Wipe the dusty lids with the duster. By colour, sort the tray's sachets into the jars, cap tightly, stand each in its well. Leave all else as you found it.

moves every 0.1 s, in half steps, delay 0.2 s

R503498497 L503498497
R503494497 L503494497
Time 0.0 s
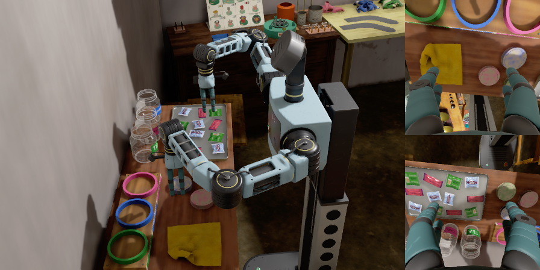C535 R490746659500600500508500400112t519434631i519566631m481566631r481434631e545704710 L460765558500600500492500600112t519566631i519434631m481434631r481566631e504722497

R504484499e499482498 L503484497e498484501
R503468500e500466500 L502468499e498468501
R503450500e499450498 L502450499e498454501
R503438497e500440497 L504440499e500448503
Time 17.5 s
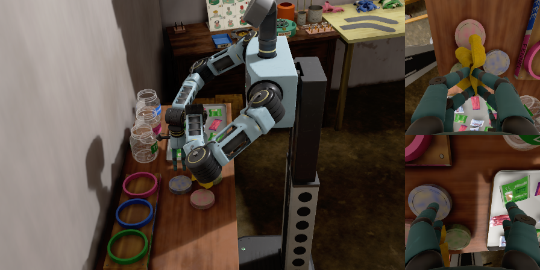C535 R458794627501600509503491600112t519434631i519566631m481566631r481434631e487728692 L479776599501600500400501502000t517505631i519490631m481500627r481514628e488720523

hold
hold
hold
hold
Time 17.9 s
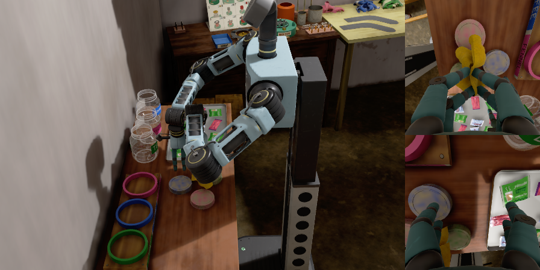C535 R458794627501600509503491600112t519434631i519566631m481566631r481434631e487728692 L479776599501600500400501502000t517505631i519490631m481500627r481514628e488720523

hold
hold
hold
hold
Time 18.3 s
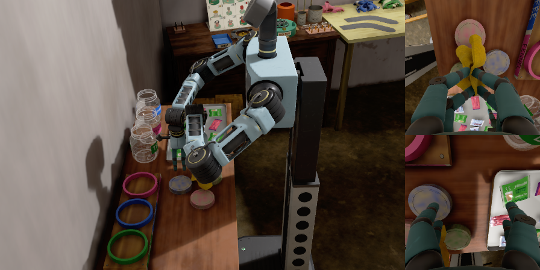C535 R458794627501600509503491600112t519434631i519566631m481566631r481434631e487728692 L479776599501600500400501502000t517505631i519490631m481500627r481514628e488720523

hold
hold
hold
hold
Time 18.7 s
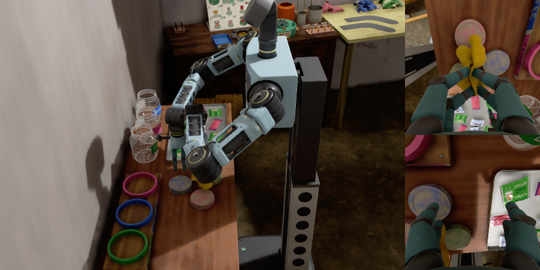C535 R458794627501600509503491600112t519434631i519566631m481566631r481434631e487728692 L479776599501600500400501502000t517505631i519490631m481500627r481514628e488720523

hold
R501520502 L493520501499500511500
R503542503 L484542503500500521500
R503552503 L474564504500500531500
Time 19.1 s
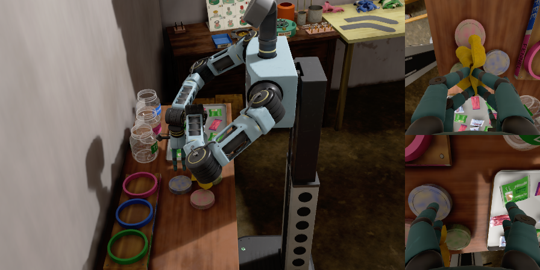C535 R458794627501600509503491600112t519434631i519566631m481566631r481434631e487728692 L479776599501600500400501502000t517505631i519490631m481500627r481514628e488720523

R504548502500498503500 L469574503502500536500
R501538502 L466580503503500540500
R503530500 L467580505501500541500
R501518502 L467580505501500541500
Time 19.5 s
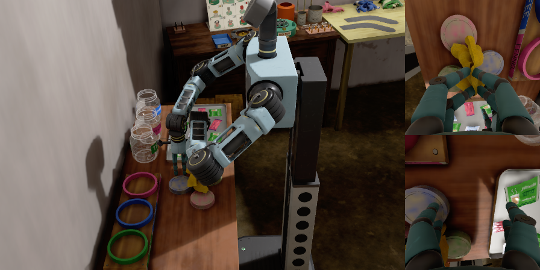C535 R458801627501600509502491600112t519434631i519566631m481566631r481434631e488730691 L474785599486599500401486502000t517505631i519490631m481500627r481514628e489723523

L469574503502500536500
L474562501502500524500
L475546498
R503506500 L460526500e493498511
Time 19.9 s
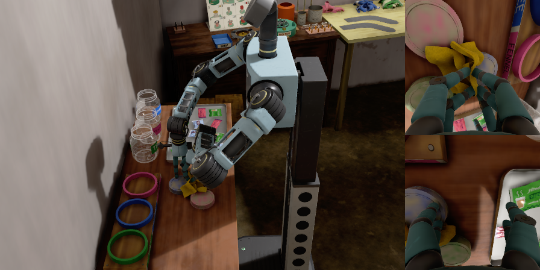C535 R458805627500600507502493600112t519434631i519566631m481566631r481434631e489731691 L468799600464593500407464502000t517505631i519490631m481500627r481514628e492729526

L439510502500500503500
L422506501
L421506497
L467506486
